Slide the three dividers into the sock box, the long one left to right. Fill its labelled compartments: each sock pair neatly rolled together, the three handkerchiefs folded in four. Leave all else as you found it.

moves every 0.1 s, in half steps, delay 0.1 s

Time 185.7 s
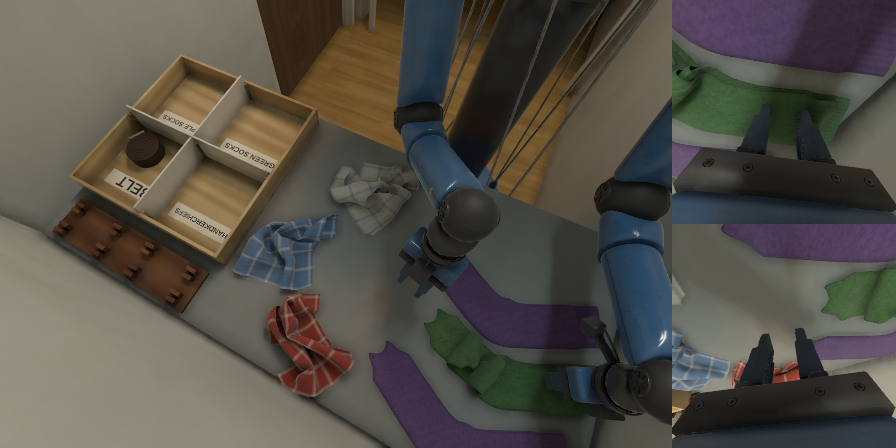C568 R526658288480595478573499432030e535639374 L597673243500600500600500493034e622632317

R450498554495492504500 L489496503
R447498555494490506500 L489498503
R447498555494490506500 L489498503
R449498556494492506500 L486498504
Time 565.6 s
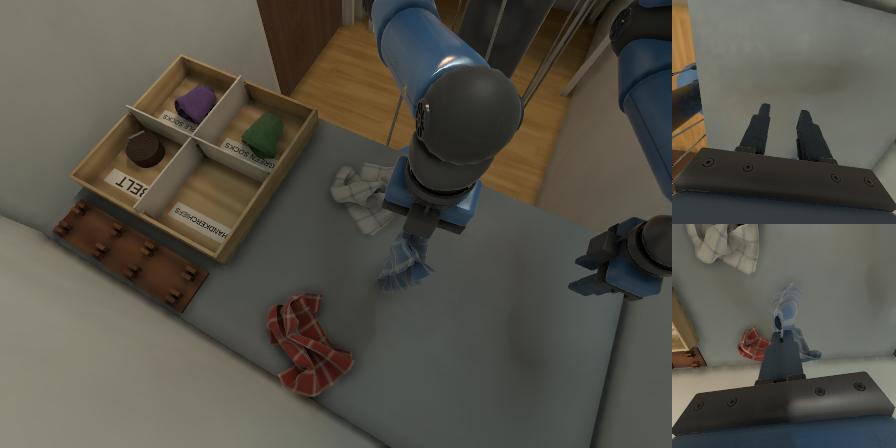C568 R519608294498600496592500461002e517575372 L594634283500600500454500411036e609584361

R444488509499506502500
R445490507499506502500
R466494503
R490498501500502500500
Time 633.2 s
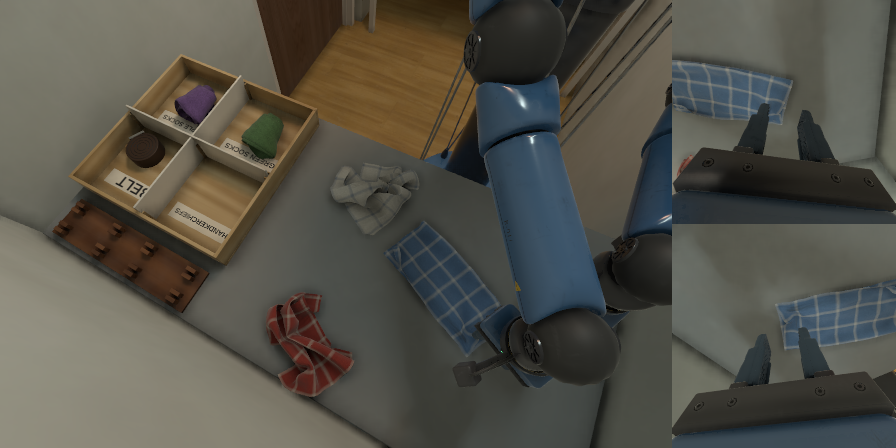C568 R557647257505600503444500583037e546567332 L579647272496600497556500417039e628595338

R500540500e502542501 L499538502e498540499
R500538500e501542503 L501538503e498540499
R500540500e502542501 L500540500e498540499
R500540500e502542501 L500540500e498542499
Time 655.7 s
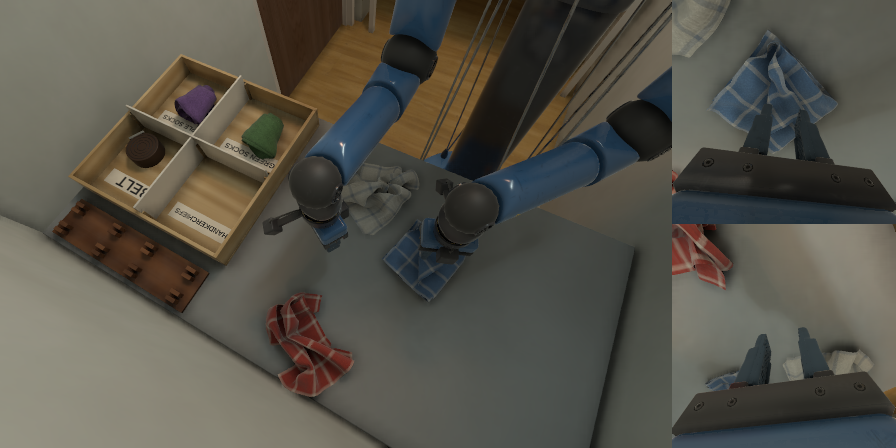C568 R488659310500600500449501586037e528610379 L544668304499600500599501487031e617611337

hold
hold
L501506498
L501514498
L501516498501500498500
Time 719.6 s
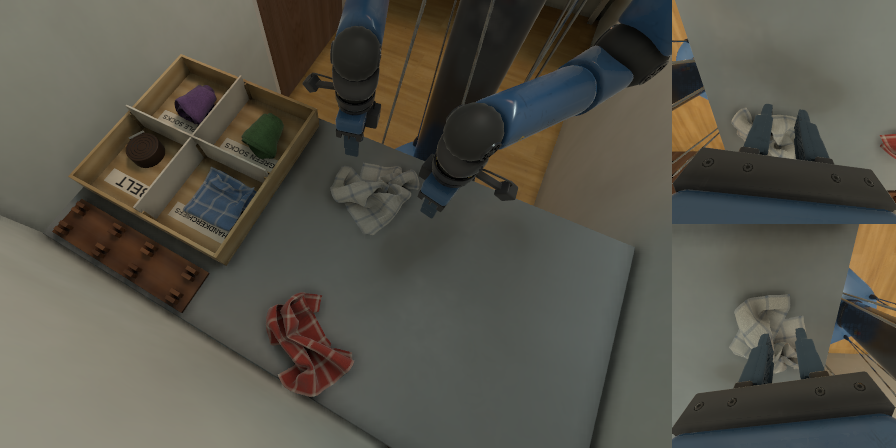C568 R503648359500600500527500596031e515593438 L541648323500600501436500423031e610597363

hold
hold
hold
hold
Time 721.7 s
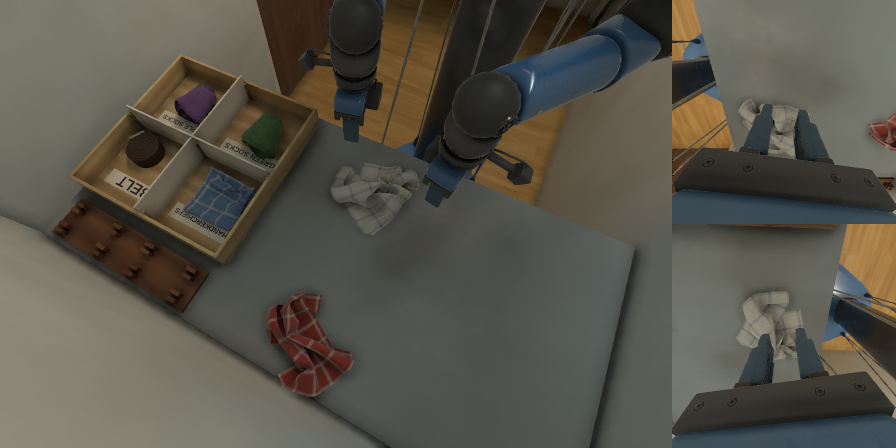C568 R503636359500600500527500596031e515581438 L541636323500600500436500423031e610584363

R509532505 L503530527500516500500
R509532505 L503528527500516500500
R507532504500498500500 L505530528500516500500
R505532503 L503528527499516502500
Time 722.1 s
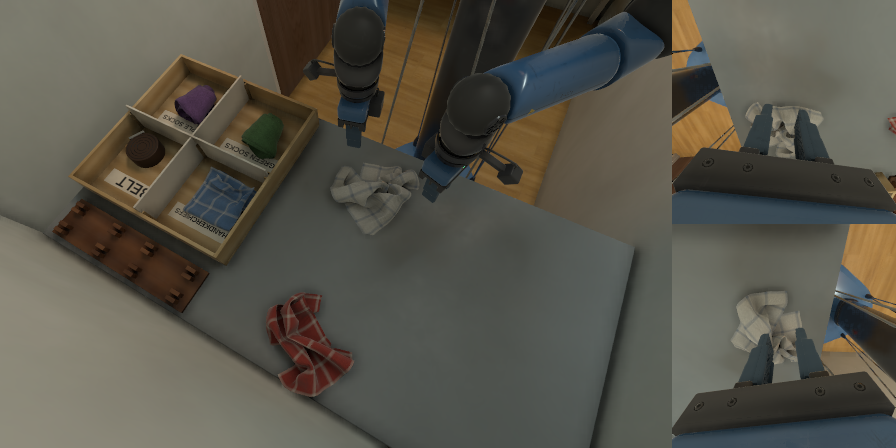C568 R504643360500600500526500597031e514580439 L542643329501600500427501431031e613584364

R506530501 L503528527499516502500
R508530502500498500500 L504530525500516500500
R507532504 L504528525500516500500
R507532504 L503528527500516500500
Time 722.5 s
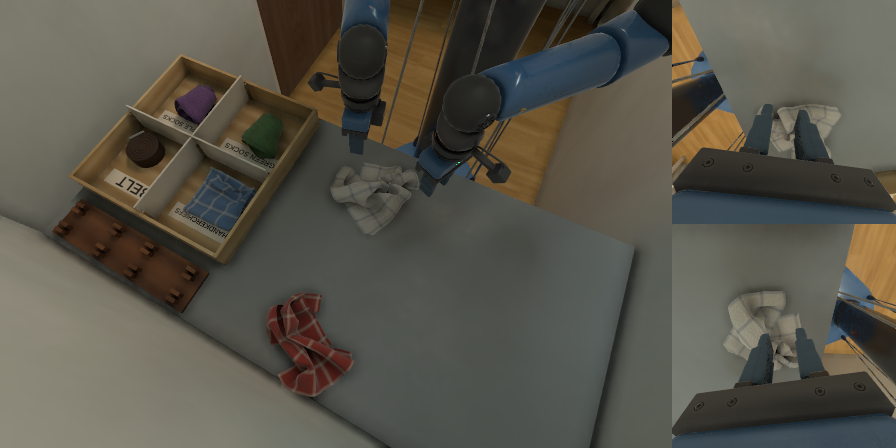C568 R506650360500600500524500597031e513581439 L542649335500600500419500441031e616583365

R507530504500498500500 L503528527502516501500
R508530502 L504528525502516501500
R508532502 L504528525500516500500
R507532504498498499500 L503530527500516500500
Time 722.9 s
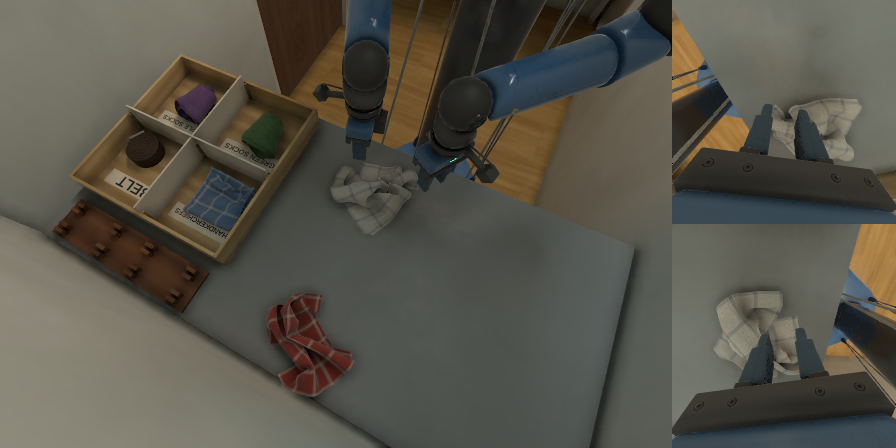C568 R507657361500600500524500597031e513581439 L543656341500600500413500451031e618583364

R507530504 L503528527500516500500
R507528504 L504526525500514500500
R503518502 L503516515500510500500
hold
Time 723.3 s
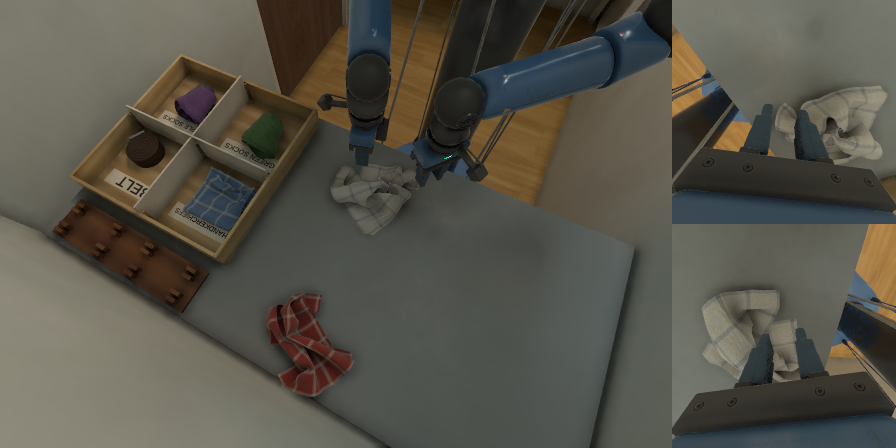C568 R509664362500600500523500597031e512581438 L544662346501600500408500462031e619583363

hold
hold
R496500502 L494504503502508501500
R491500504 L488510505502516501500
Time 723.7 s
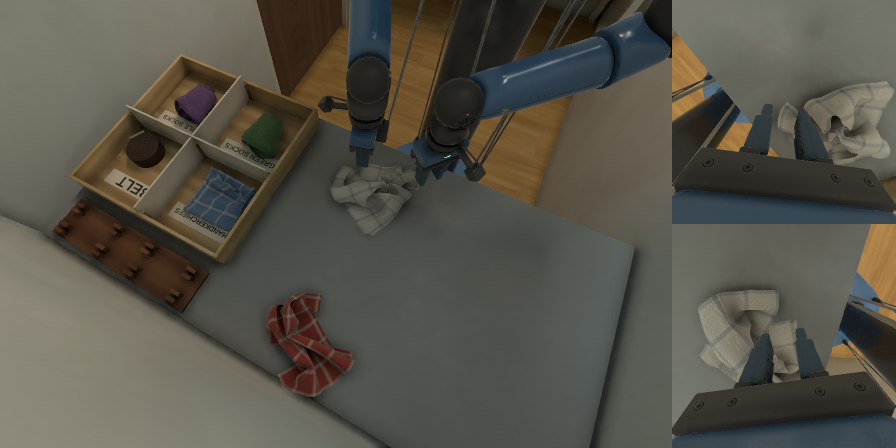C568 R508664362500600500523500597031e512581438 L543662347500600500406500465031e619583363

R488500505 L487512506500518500500
R488500505502498501500 L487512506500518500500
R490500506 L490512506500518500500
R490498506500500500500 L488512505499518502500
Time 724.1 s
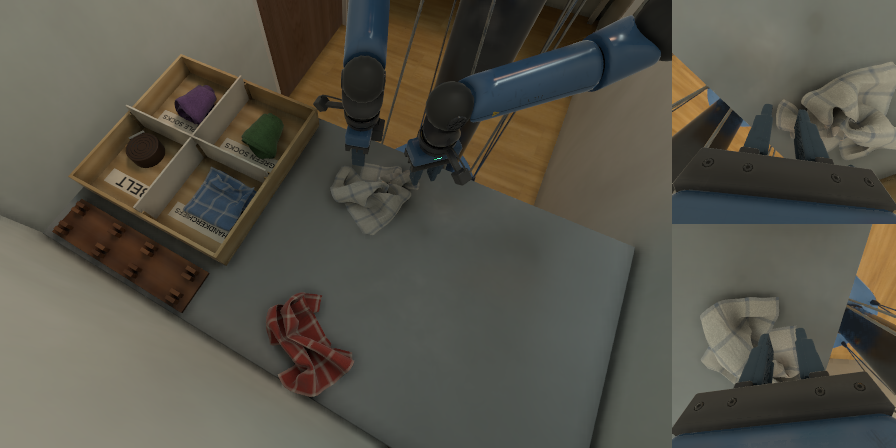C568 R506664363500600500522500598031e513581439 L541665348500600500402500478031e616584362

R488498505 L488512505499518502500
R488500505 L490512506502518501500
R488500505 L490512506502520501500
R488500505 L487512506500520500500
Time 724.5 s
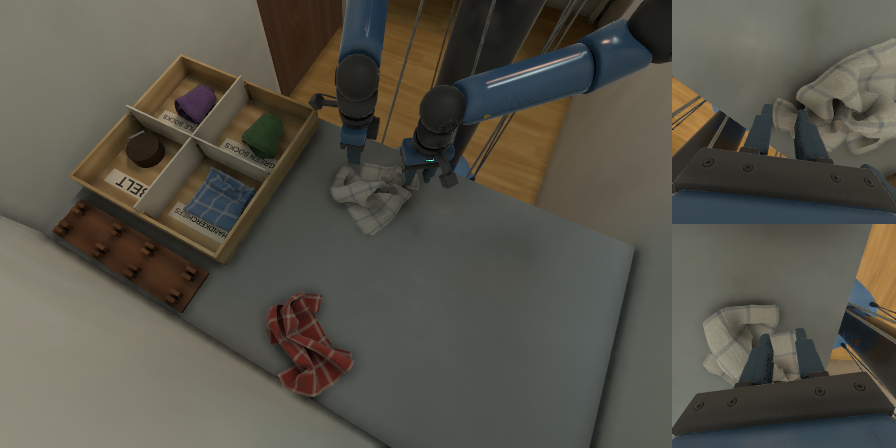C568 R503664364500600500522500597031e515580439 L538668349499600501400499493031e613584362

R488500505 L487512506500518500500
R489500503 L488510505500516500500
R495498501 L494506503500510500500
L497502501500504500500
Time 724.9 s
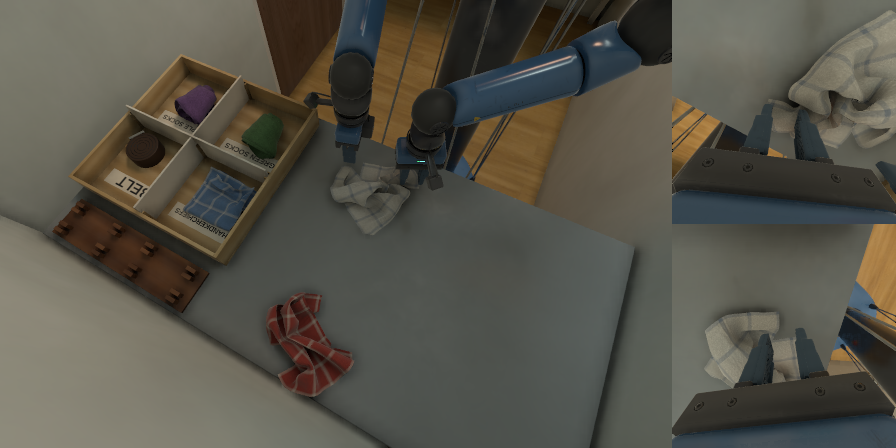C568 R501664365500600500522500598031e516580439 L536670350500600500400500504031e610584361

hold
R500500500
L502500501
L501506503
L501514503
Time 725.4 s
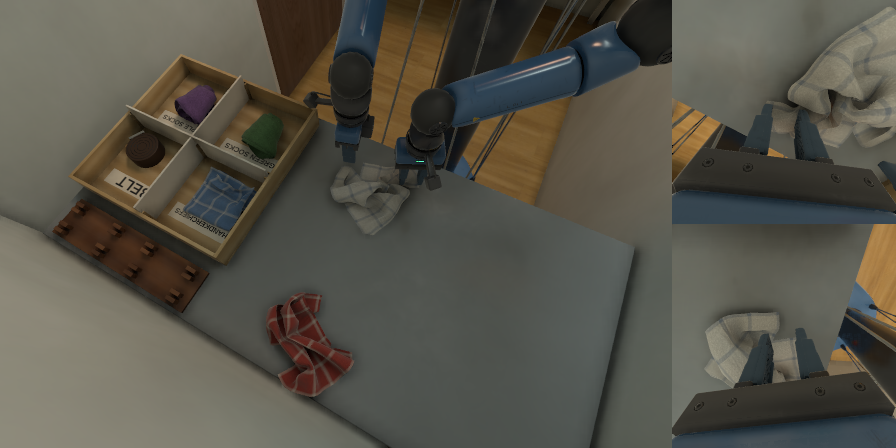C568 R501664365500600500522500598031e516580439 L536671350500600501400500504031e610584361

L501516503
L501516503
L501514503
L500512500
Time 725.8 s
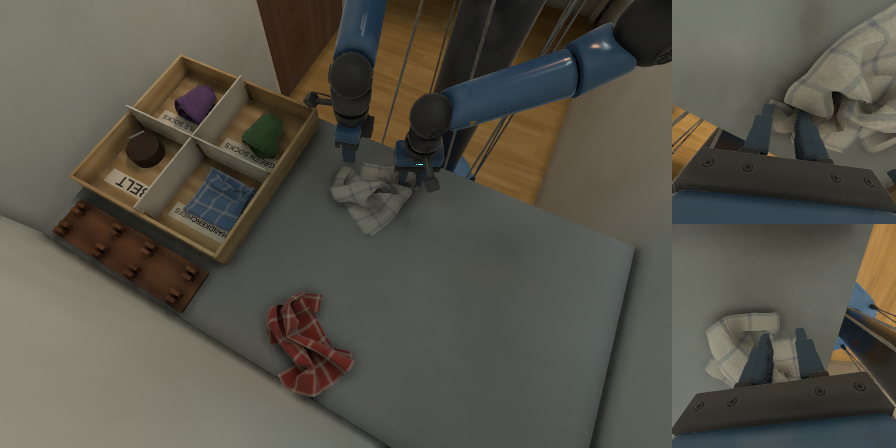C568 R501664365500600500522500598031e516580439 L536675351500600500400500504031e609584361

L500510500
L500508500
hold
hold
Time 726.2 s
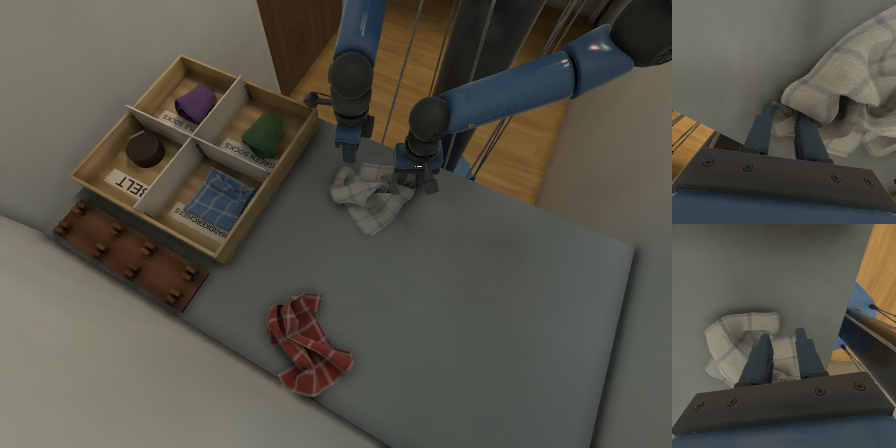C568 R501664365500600500522500598031e516580439 L536676351500600500400500504031e608584361

L500500500
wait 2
L500502500
L500504500
L500504500
L500504500498500499490
L497504501498500499490
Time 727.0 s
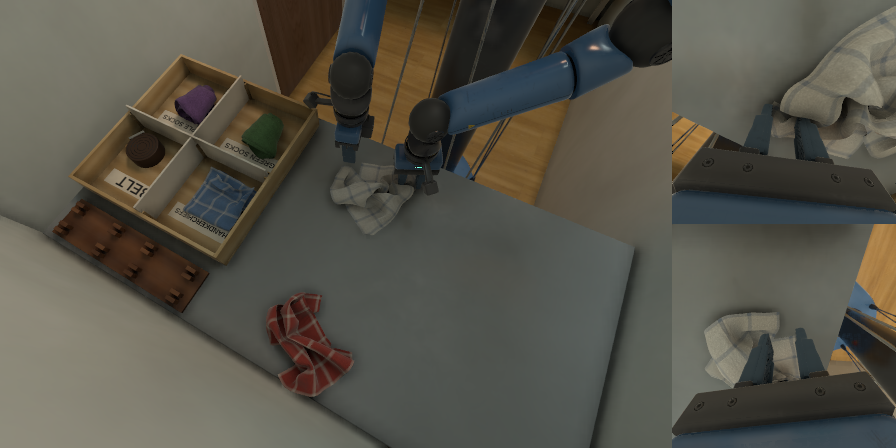C568 R501664365500600500522500598031e516580439 L536677351500600500400500504031e608584360

L493504500500500500490
L491504499
L493504500500500500490
L493504500500500500490
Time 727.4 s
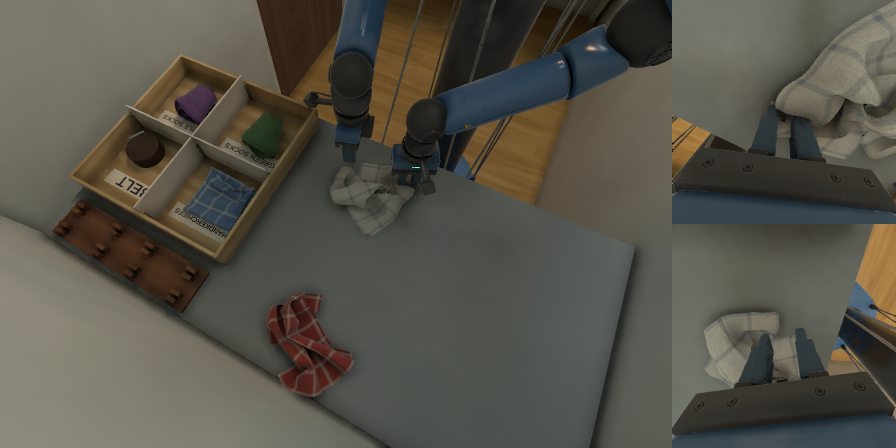C568 R501664365500600500522500598031e516580439 L534677351499600500400499504018e606584360

L493504500501500498494
L495504501501500498494
hold
L500506500
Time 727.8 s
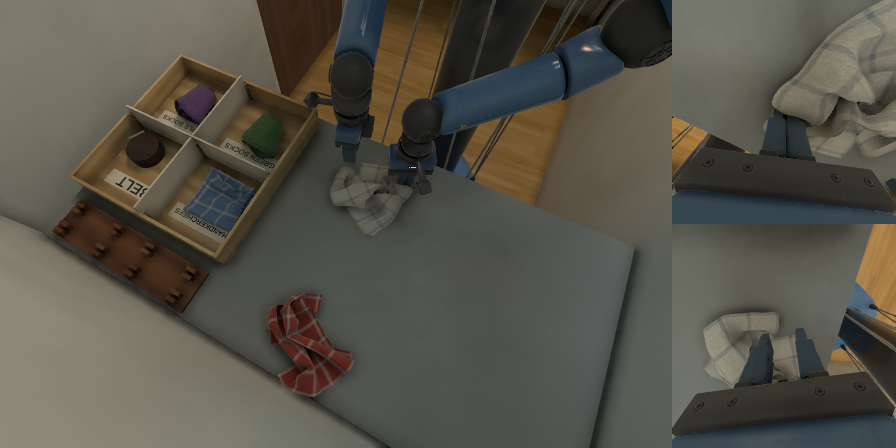C568 R501664365500600500522500598031e516580439 L533677351500600500400500505006e604584360

L500504500
L500504500500500500490
hold
hold
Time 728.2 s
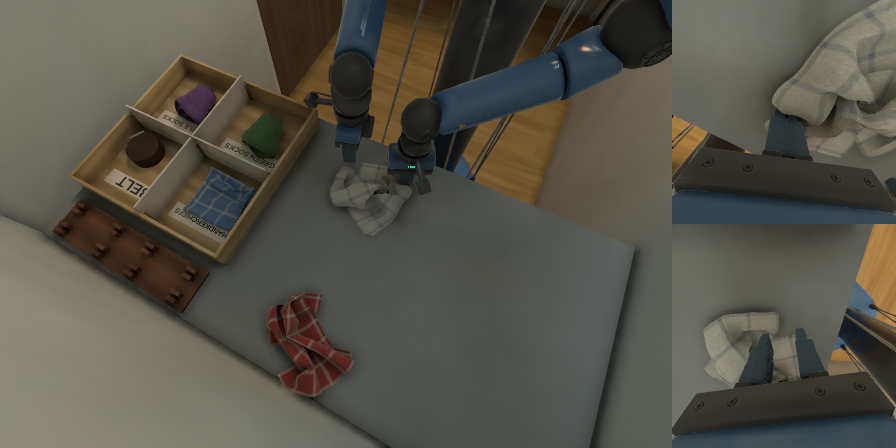C568 R501664365500600500522500598031e516580439 L533677351500600500400500505002e604584360

R500500500 L503500499500498500500
R500502500 L503494499498494499500
R503502499 L504490498497492501500
R505502499 L504488498499494502500
R505504499 L505488499500494500500
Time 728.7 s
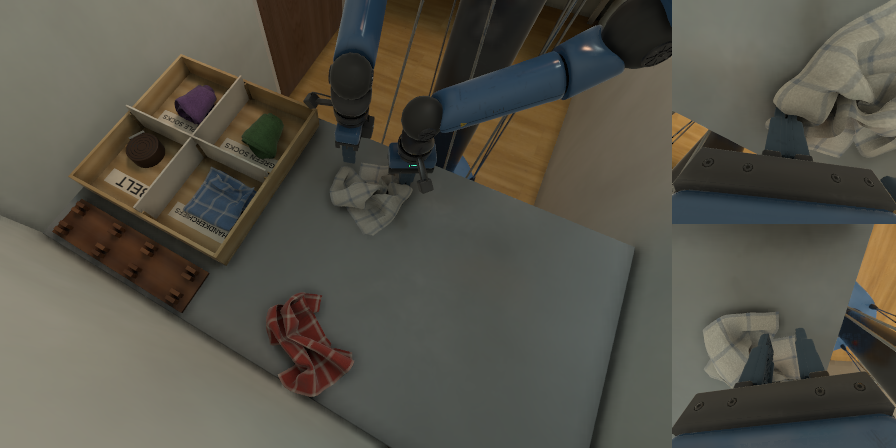C568 R502665365500600500522500597031e516580439 L533675351500600499400500501002e606584360

R505504499 L508488498500492500500
R506504497 L508490498500486500500
R508506498 L508490498500480500500
R509506496 L511490497500480500500
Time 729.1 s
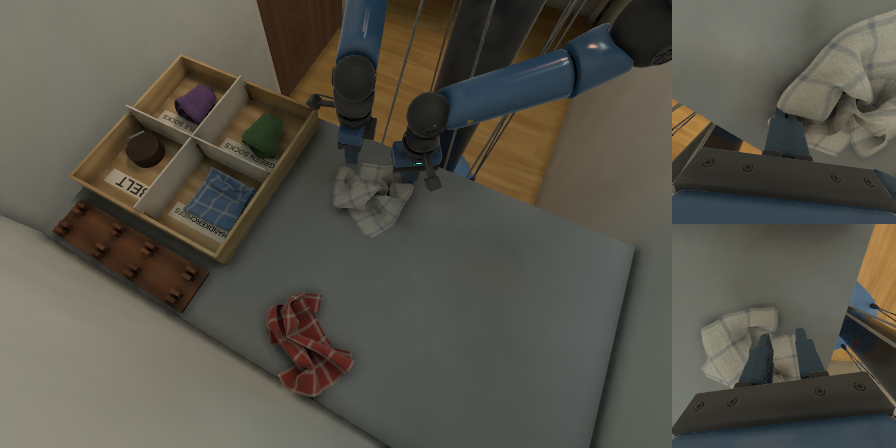C568 R503666364500600500522500598031e515581439 L535673350500600500400500492002e609584361

R511506497 L515492495500480500500
R512506495 L516492496501478498500
R514508496 L516490496500478500500
R515508495 L519492495500480500500
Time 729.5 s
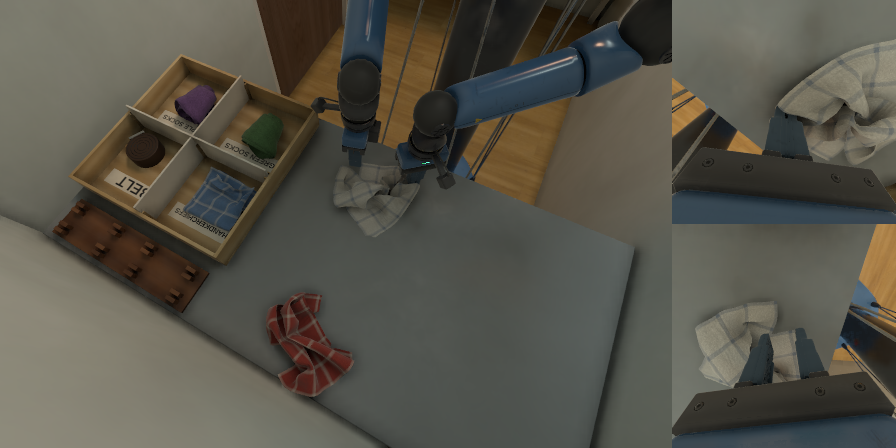C568 R505667363500600500522500598031e513581438 L538671349500600500403500476002e612584361

R516508493 L522492494500480500500
R518510492 L523492492498480499500
R517510494 L523494492498480499500
R509506496 L514496496500488500500
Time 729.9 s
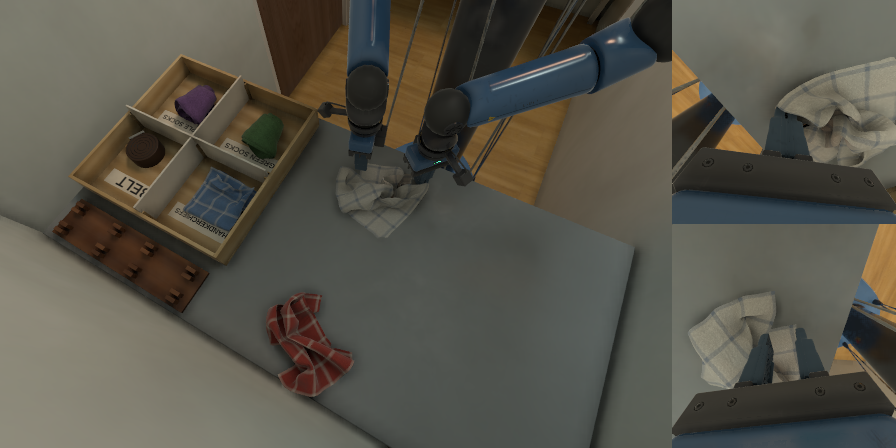C568 R509670362500600500522500598031e512581436 L543669348500600499408500461002e617583362

hold
R500500500
hold
hold
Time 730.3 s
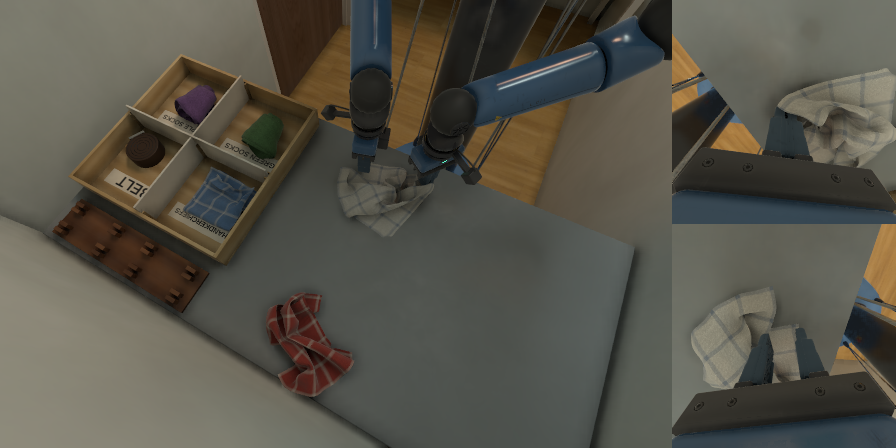C568 R510670362500600500522500597031e512581436 L544669348500600499409500458002e618583363

hold
R502508501
R503516502
R504518500
R503516499
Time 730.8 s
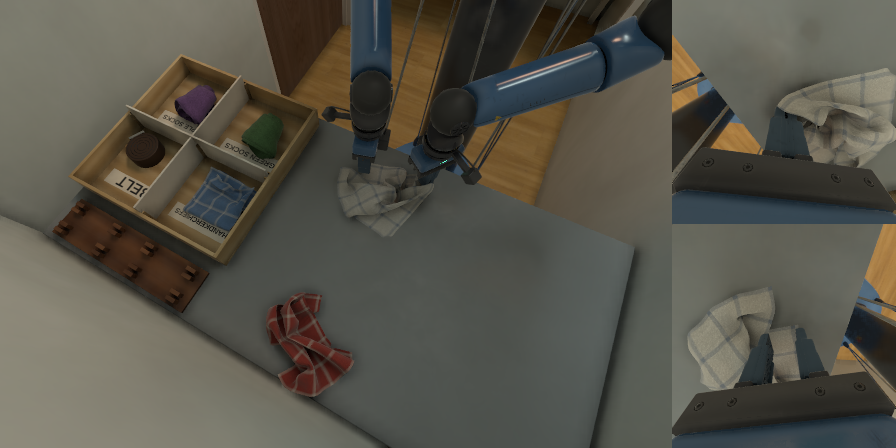C568 R510672362500600500522500598031e511582435 L544669348500600499409500458002e618583363

R502514501
R500512500
R500510500
R501508498
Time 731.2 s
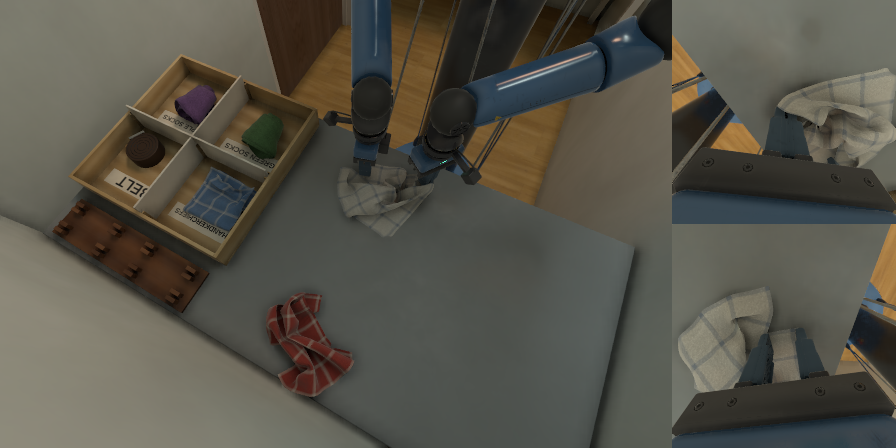C568 R510675362500600500522500598031e511582434 L544669348500600499409500458002e618583363

hold
hold
hold
R499500502
R499502502
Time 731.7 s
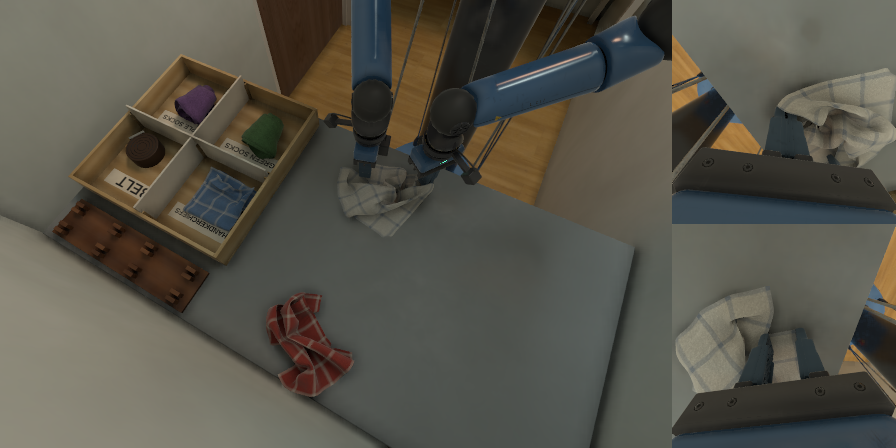C568 R511676362500600500522500598031e511582433 L544669348500600499409500458002e618583363

hold
R500502500
R499502497500500500492
R499500495
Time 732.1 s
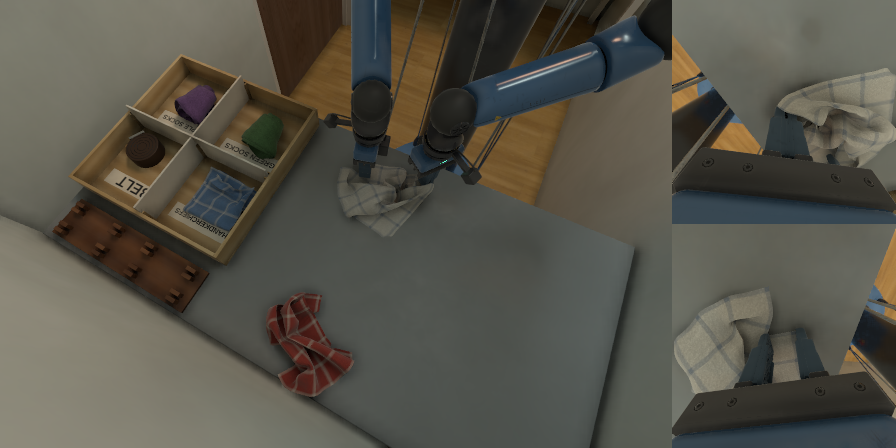C568 R510677362500600500522500598031e511582433 L544669348500600499409500458002e618583363

R498500492503500499484
R498500492
R499500490500500500483
R499498490
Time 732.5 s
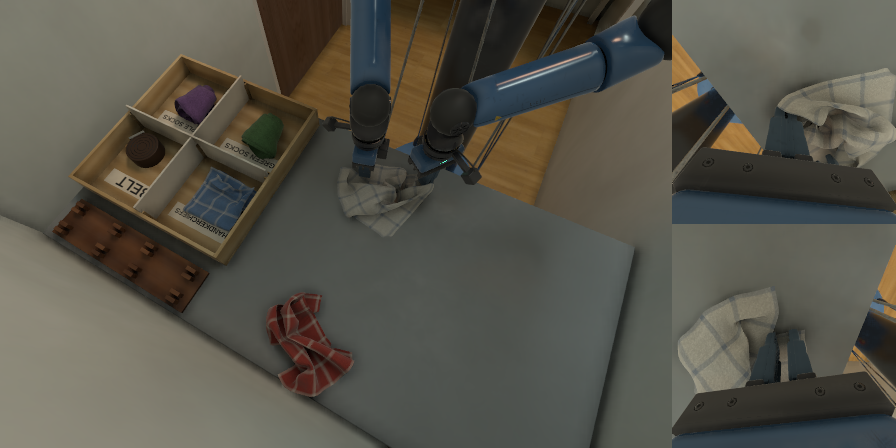C568 R510677360500600501522499597001e511583431 L544669348500600499409500458002e618583363

R498498492
R499502497
hold
hold
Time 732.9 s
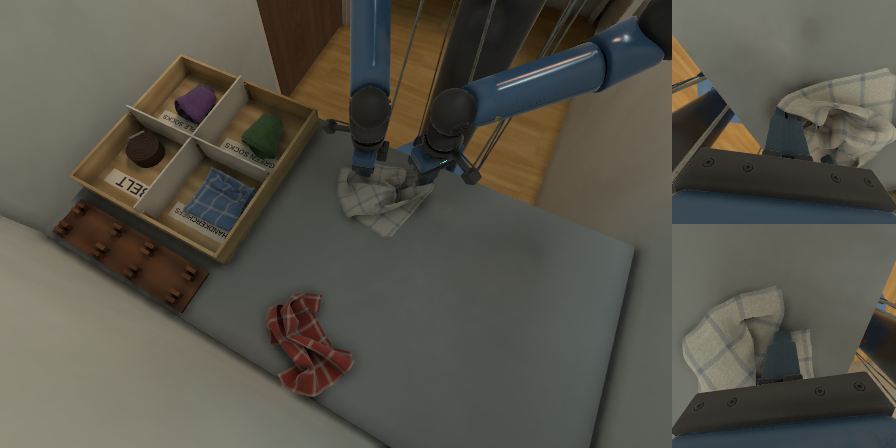C568 R510677359500600501522499598000e511583430 L544669348500600499409500458002e618583363

hold
R500500500
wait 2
R500494500
R500488500
R500486500497500501500
R500490500497500501510
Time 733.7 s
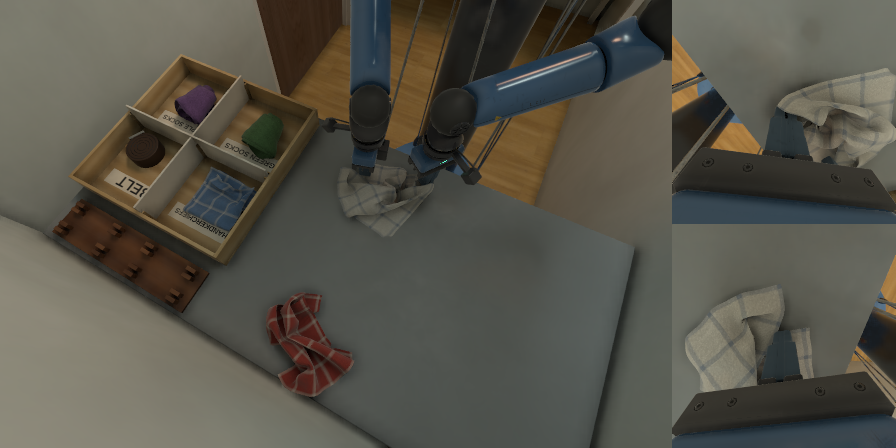C568 R510675359500600500522500598000e511583431 L544669348500600499409500458002e618583363

R501494503497500501500
R501498505497500501521
R504500509497500501500
R503498511495500501531
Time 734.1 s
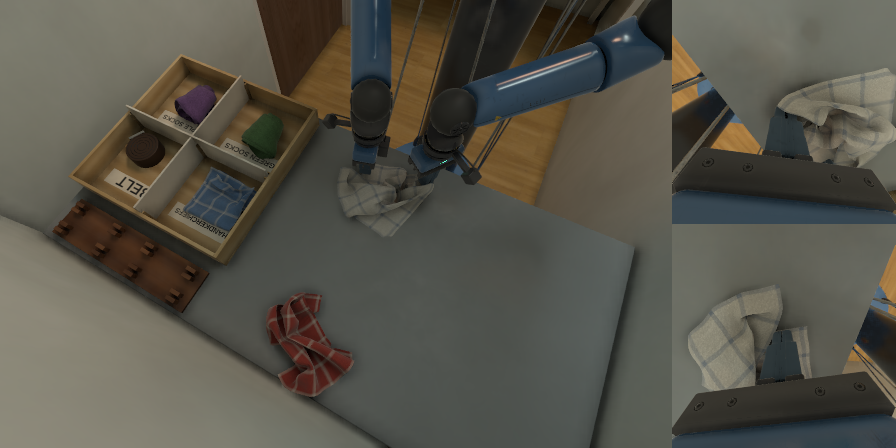C568 R510675360499600498522502597014e511582434 L544669348500600499409500458002e618583363

R501498510495500501500
R502500508
R502502504497500501500
R500502500
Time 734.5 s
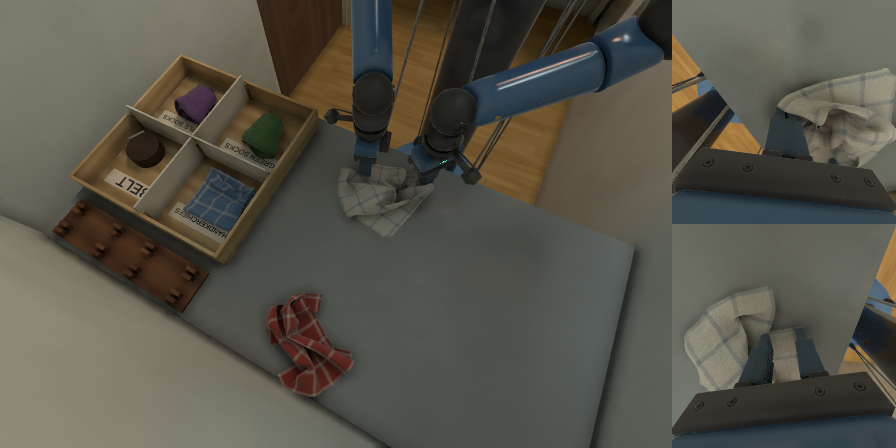C568 R511675362499600495522505597031e511581437 L544669348500600499409500458002e618583363

R500504500
R500506500
R500508500
R500508500
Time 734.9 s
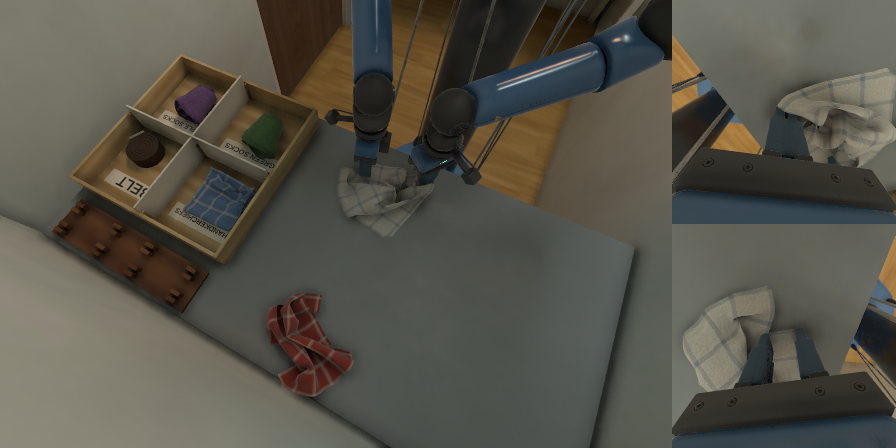C568 R511676362499600495522506597031e511581436 L544669348500600499409500458002e618583363

R500506500
R500502500
hold
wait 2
R500502500
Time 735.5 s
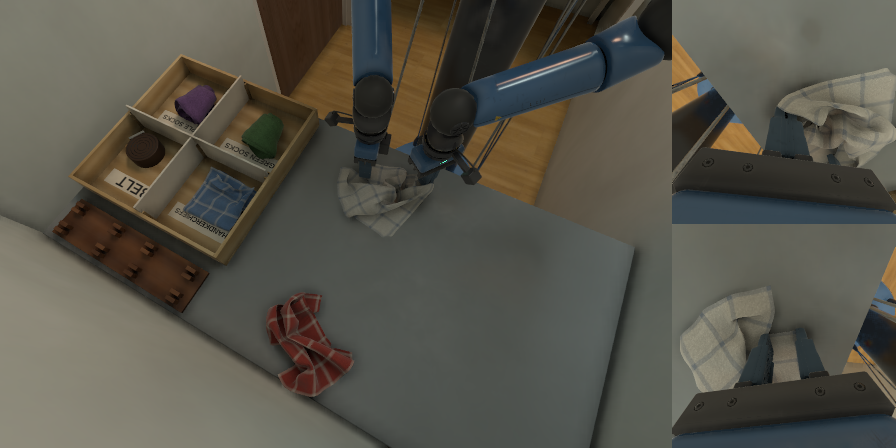C568 R511677361499600494522506597031e511581436 L544669348500600499409500458002e618583363

hold
R500502500
R500502500
R500502500
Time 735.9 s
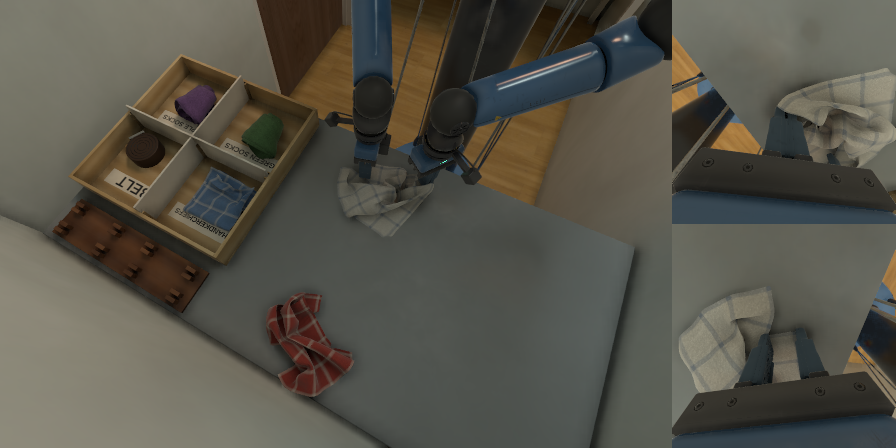C568 R511677361499600495522506597031e511582436 L544669348500600499409500458002e618583363

hold
R500502500
R500504500500500500493
R499504497
R499502495500500500490
R498502492
R498502492500500500490
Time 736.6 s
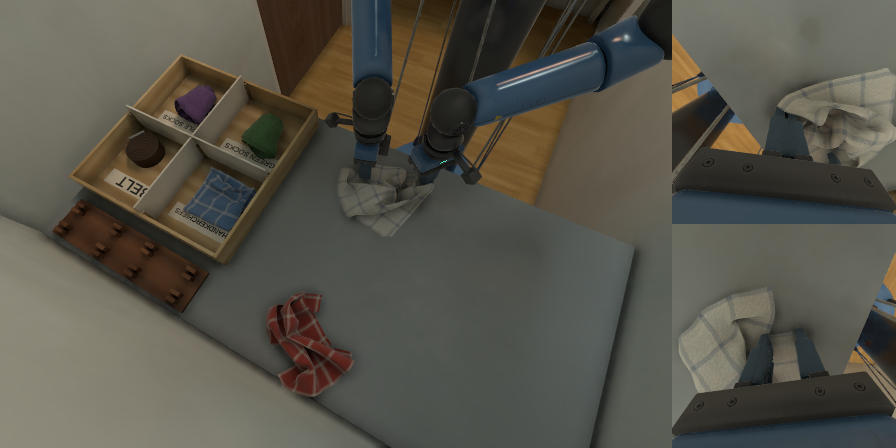C568 R510677361499600495522505597022e511582434 L544669348500600499409500458002e618583363

R499504495500500500492
R498504492500500500491
R497502489500500500493
R498502492
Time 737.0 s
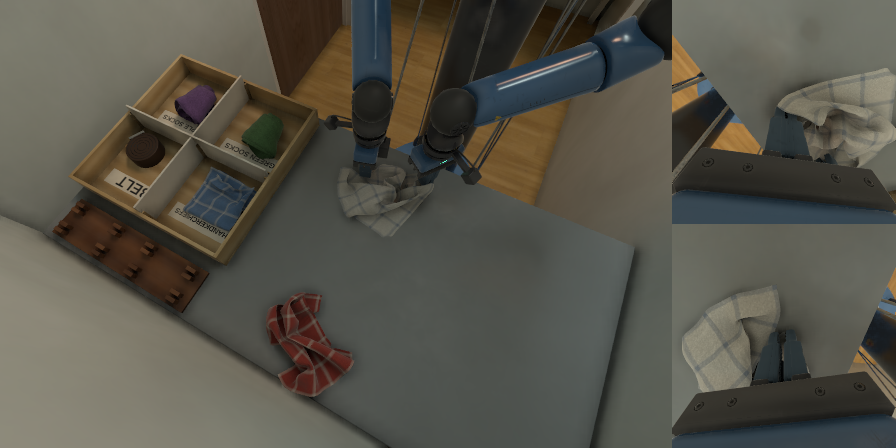C568 R510677359499600495522505597004e511582433 L544669348500600499409500458002e618583363

R499502497499500502495
R499504497
hold
R500502500
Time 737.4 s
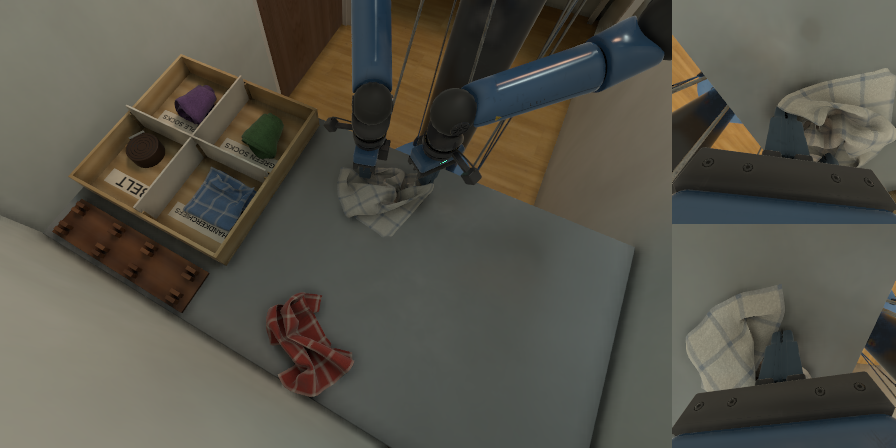C568 R510677358498600495522505597001e511582432 L544669348500600499409500458002e618583363

hold
hold
R499502502 L500500500500498500500
R500492504503500499500 L501494498500492500500
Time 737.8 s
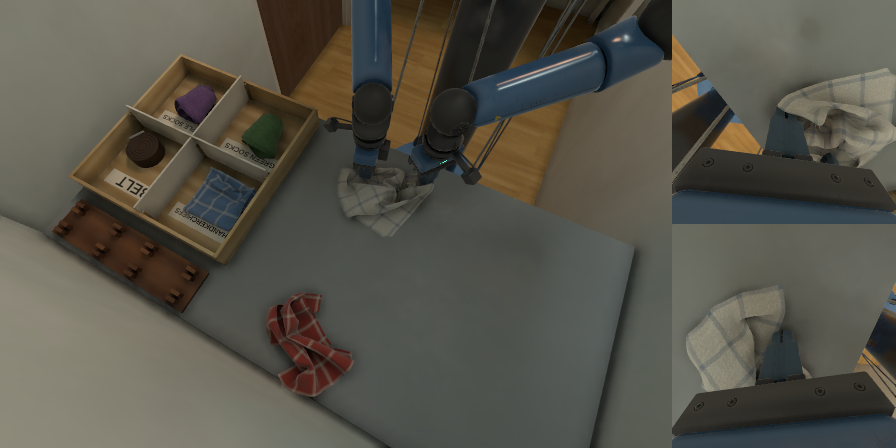C568 R510677358498600495522505597001e511582432 L544669348500600499409500458002e618583363

R500482507506500497500 L504490498500486500500
R500476507506500497500 L504486498503484499500
R499474506506500497500 L504484498503482499500
R495472504 L504484498500480500500
